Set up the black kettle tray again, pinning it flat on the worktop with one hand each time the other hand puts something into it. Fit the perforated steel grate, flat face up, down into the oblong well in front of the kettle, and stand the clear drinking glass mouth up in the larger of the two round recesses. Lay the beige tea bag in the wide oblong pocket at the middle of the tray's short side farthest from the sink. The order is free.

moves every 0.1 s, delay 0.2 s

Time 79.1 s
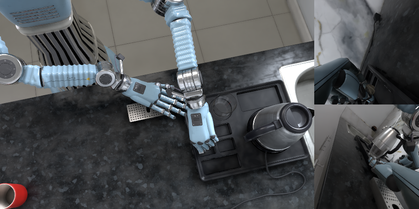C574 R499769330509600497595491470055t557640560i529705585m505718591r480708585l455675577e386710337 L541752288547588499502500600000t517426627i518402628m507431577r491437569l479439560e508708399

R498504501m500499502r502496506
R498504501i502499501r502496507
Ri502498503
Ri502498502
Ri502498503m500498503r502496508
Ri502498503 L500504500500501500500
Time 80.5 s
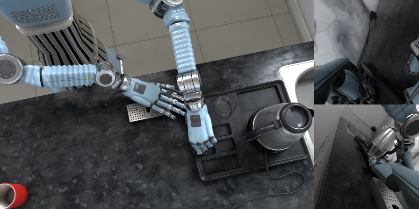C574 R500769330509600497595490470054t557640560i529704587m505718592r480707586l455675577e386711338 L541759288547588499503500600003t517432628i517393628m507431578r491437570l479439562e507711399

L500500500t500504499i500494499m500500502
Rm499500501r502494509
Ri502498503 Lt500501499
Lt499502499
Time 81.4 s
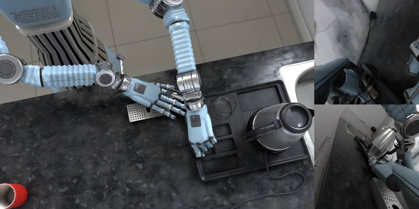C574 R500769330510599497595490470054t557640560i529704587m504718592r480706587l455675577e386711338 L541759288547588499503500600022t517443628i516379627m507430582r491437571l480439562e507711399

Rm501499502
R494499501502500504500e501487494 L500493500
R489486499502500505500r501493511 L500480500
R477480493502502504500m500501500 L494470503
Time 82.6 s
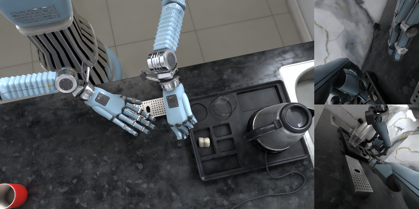C574 R464758313510599495588489454054t557640560i529704587m505717591r480707587l455675577e351708324 L519746305546589503492501600022t517443628i516380627m507430582r491437571l480439562e511709414

R467496483500505500500e471494499 L461503529501494501500
R479497489500504500500e482495500 L463504528501494501500
R491499495e492497500 L464504527501495501500t499499500
R498500499 L468503524501495501500
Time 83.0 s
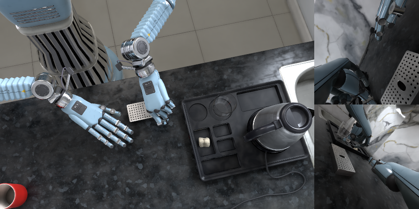C574 R450757305510599493584488447054t557640560i529704587m505717591r480707587l455675577e338706323 L501747317545589507483501599022t517443628i516380627m507430582r491437571l480439562e508714419

L475503518501496501500
L484502511501498501500
hold
hold
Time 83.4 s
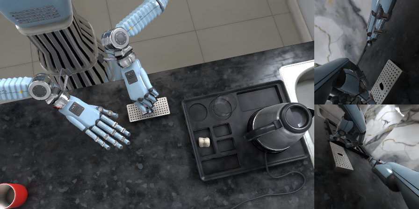C574 R450757304510599493584488447054t557640560i529704587m505717591r480707587l455675577e338706323 L490748325543590509478501598021t517443628i516380627m507430582r491437571l480439562e506719419

hold
hold
L497510502
L496519503500501500500
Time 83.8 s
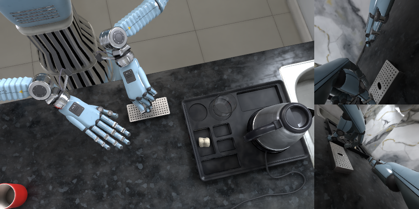C574 R450757304510599493584488447054t557640560i529704587m505717591r480707587l455675577e338706323 L490748325543590510478500597021t517443628i516380627m507430582r491437571l480439562e506719419

L497519503500502500500
L498515501
L499512501
L500509500
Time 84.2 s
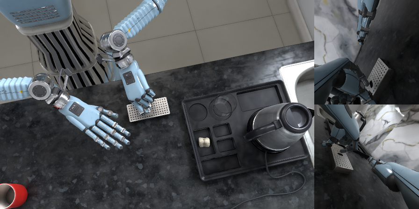C574 R450757305510599493584488447054t557640560i529704587m505717591r480707587l455675577e338706323 L489756326543590509480500598021t517443628i516380627m507430582r491437571l480439562e504722422

L501509502
L502509504t499495499i500505501
L501504502
L499501501
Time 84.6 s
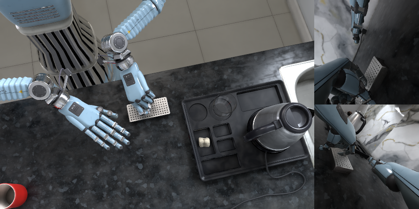C574 R450757304510599493584488447054t557640560i529704587m505717591r480707587l455675577e338706323 L489759327543590509480500598020t517442628i516381627m507430582r491437571l480439562e503723423

Lt499495499i500505500
Lt499495499i500505500
Lt499495499i500505500
Lt499495501i500501500
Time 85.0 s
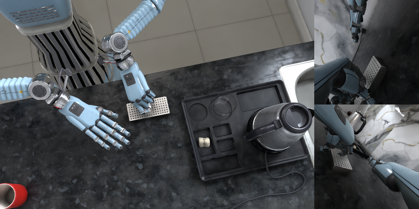C574 R450757304510599493584488447054t557640560i529704587m505717591r480707587l455675577e338706323 L489760327543590509479500598011t517436627i516387627m507430582r491437571l480439562e503723424

L500500500t499495500
hold
Lt499495499
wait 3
Lt500498499
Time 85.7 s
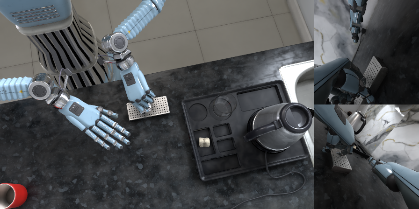C574 R450757305510599493584488447054t557640560i529704587m505717591r480707587l455675577e338706323 L489760327543590509480500598002t517428627i516388627m507430582r491437571l480439562e503723424

Lt500500501i501501500m500501500
Lt500501500i501503500m500501498r500500498l500500499
Lm500501496r500500496l500500497
Ll501500496
Lt499499501m500501496r500500496
Lt499499501m500501496r499500497l501500497
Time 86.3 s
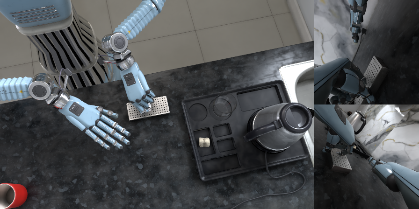C574 R450757304510599493584488447054t557640560i529704587m505717591r480707587l455675577e338706323 L489760327543590509479500598003t518429627i516389627m506430580r491437568l479439560e503723424

Li500502500
Lm500501496r499499498
hold
Lt499501500i501502500m501501496
Lm501500496
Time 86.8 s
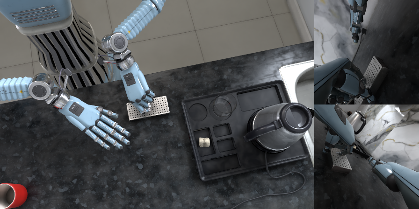C574 R450757304510599493584488447054t557640560i529704587m505717591r480707587l455675577e338706323 L489760327543590509479500598000t518427628i516389627m506432579r490437565l479439557e503723424

Lt499496498i500507500
hold
hold
Lt498497499i501506499
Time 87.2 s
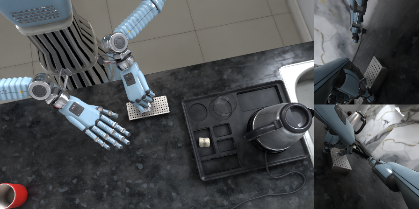C574 R450757304510599493584488447054t557640560i529704587m505717591r480707587l455675577e338706323 L489760327543590509480500598000t519425626i516393628m506433578r490437565l479439557e503723424

Lt499494498i502510498m501500497r500500499l501500499
Lt498491496i502514496m501501496r500500497l501500497
Li502513497r500500496
Lt498493498i501509498m501501496l500500497
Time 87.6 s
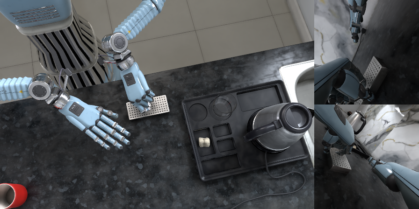C574 R450757304510599493584488447054t557640560i529704587m505717591r480707587l455675577e338706323 L489760327543590509480500598000t519422626i517397627m506433576r491437564l479439556e503723424

Lt498497500i500504500m501501496r499500497l500500497
Lt498498500i500503500r499499497l500499497
L500497500t498496499m501501496e503496497
L501485500503500500500m501501496r500498498
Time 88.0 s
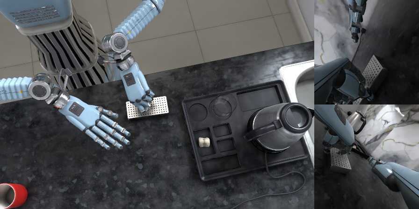C574 R450757304510599493584488447054t557640560i529704587m505717591r480707587l455675577e338706323 L489760327543590509480500598000t518423626i517399627m506432575r490437559l478438552e503723424

L504472500507500501500
L513465503508499502500t499494498i501505499m501501496
R502500502500499500500 L525466508508498501500t499493498i501507499
R514502508500497500500 L536477514506498500500t499492497i502508498m501501496
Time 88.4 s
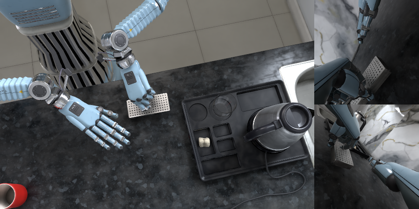C574 R450757304510599493584488447054t557640560i529704587m505717591r480707587l455675577e338706323 L492750328541590517479492597000t518422626i517398627m506431574r490436558l478438551e508716419

R527504514500496501500 L543489519503498499500t499492497i502509498m501501496
R537505520501494501500 L546494521502498498500t498491496i501509497m501501496
R543505524501493501500e542498501 L547495521502497498500t499492497i501508498
R546505525500492501500 L547495519m501501496
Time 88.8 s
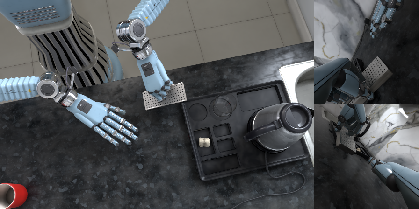C574 R460758310509599495587490453054t557640560i529704587m505717591r480707587l455675577e348707323 L510743336541588524476485596000t519419625i518403626m507430574r490436558l478438551e512702431

R546505525500492501500 L547496517501498499500t498492498i501507499
R546506525501492501500 L548498515m500501496
R546506524501493501500 L549499512t499490496i501509498m500501496
R544509523501495501500e545498519 L549499511i501509498m500502497
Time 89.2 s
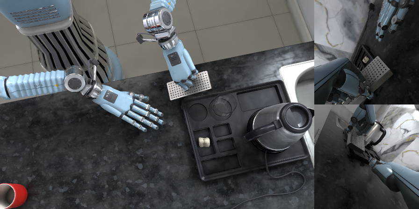C574 R481761321507600497593493464054t557640560i529704587m505717591r480707587l455675577e368706326 L531742344541587527473484595000t519418626i518404626m507427572r490436558l478438551e511696442

R539514522500496500500e541500521 L549499511t499490496
R527516516e529503518 L549499511
R515516509e518503512 L549499510
R505511503500500499500m500499503 L549499509
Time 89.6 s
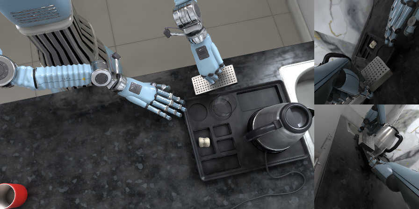C574 R497767331505600498595495470054t557640560i529704587m505718591r480707587l455675577e386705335 L554742349541587527473483595000t518418625i518404626m506427572r490436558l478438551e510694445

R501507502 L550500506
Ri502498503m500499502r502498503 L549502497
Ri502498504 L547502486501499499500
R499504501r502497504 L540502474502499499500
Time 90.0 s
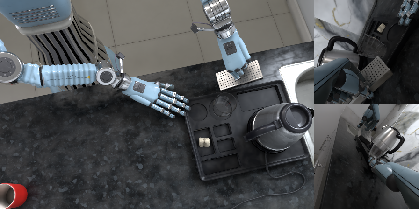C574 R499768331509600497595491469055t557640560i528705585m505718591r479708585l455675577e387707336 L576742351541587527473484595000t518417625i518404626m506426572r490436558l478438551e512692439

Ri502498504r502497505 L532502466
L522502468501499499500
Ri502498504r502498505 L514501475
Rr502497505 L506500486
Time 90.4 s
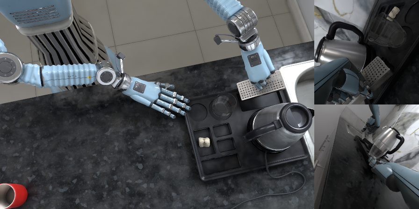C574 R499768331509600497595491469055t557640560i529705586m505718591r480707585l455675577e387707336 L591743339540587530472481594000t518417625i518404626m506426572r490436558l478438551e514696416

Ri502497505r502497506 L501500494500501499500
Ri502498504m499500502
Rr502497506
Ri502498504
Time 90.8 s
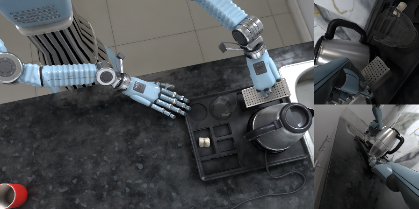C574 R499768331509600497595491469055t557640560i529705586m505718592r480707586l455675577e387707336 L593743336541586530472481594000t518417625i518404626m506426572r490436558l478438551e514696410

Ri502497505m500498504r502496506
Ri502496505m500497505
R498506502m500496505r502496506
Ri502498502m500496505
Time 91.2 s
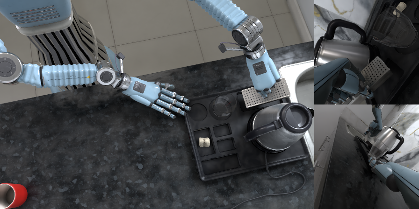C574 R500768331509600497595490469054t557640560i529704587m504718593r480706587l455675577e387707336 L592743336541586530472481594000t518417625i518404626m506426572r490436558l478438551e514697410

Ri502498503m500499501
Rm500501498
R498506503m500501497 L500501500
Rm500501498 L500508499502498501500
L499516499504497503500
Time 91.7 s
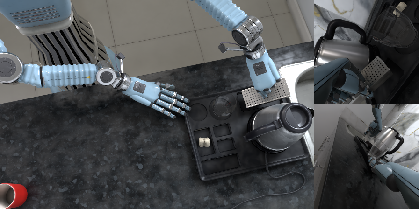C574 R500768331509600497594490469054t557640560i529704587m504718592r480706587l455675577e387707336 L592743336541586530472481594000t518417625i518404626m506426572r490436558l478438551e514697410

L499518499503498502500
Ri501497505m500500501r502496507 L500516500
L501513500
L500512500t499493497i501507498m500502498
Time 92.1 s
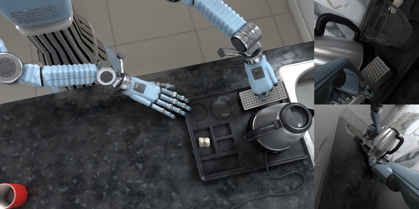C574 R500768331509600497594490469055t557640560i529704586m504718591r480706587l455675577e387707336 L592750336538586534470476592000t518417625i518404626m506426572r490436558l478438551e513699406

L499510499t499498499i500503499m500501499
L500507500t500501500i500499500
Rr502496508 Lt500503500i500497500m500500499
L500501501t500506501i500495500
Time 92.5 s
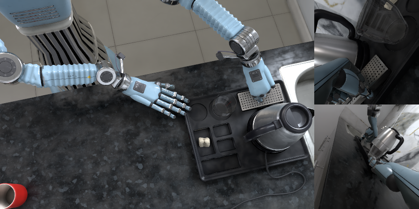C574 R500768331509600497594490469055t557640560i529704587m504718591r480706587l455675577e387707336 L592755335538586534470477592000t519418626i518403626m506427572r490436558l478438551e512701405

Ri501497505 Lt498513503i498482500m500502504r500499504l501502504
Rr502495508 L500500502t498519502i498471500m500501504r500501505l501501504
Rr502494509 Lt499516501i499471499m501503507r500501510l501501508
Ri501498505 L500501501i499474498r500500506l501500505
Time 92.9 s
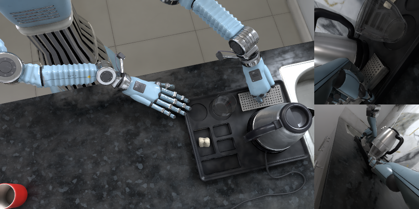C574 R500768331510599497594490468054t557640560i529704587m504718591r480707588l455675577e387707336 L592755337538586534470477592004t517430628i517390627m506429574r491436561l479439554e512701406

Rr502496506 L500502498t499506501i499479498m500502505r500499505l501499504
L499502496t499504499m500501505r500500503l501500502
Ri501496506 Lt499502498m500501503r500500503l501500502
Ri501495508r503496507 L499500497500501500500i500492499m500502503
